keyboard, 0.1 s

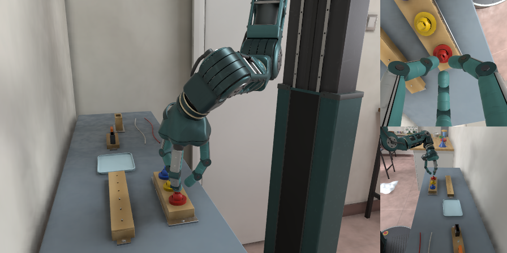R -18 272 553, -9 99 10, 71 14 -69, 17, tips 0 -17 152, 15 9 153, -14 8 152. Camera 347, 0 28 96, 100 -1 0

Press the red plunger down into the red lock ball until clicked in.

> d2 r3 s3 i1 j2 x1
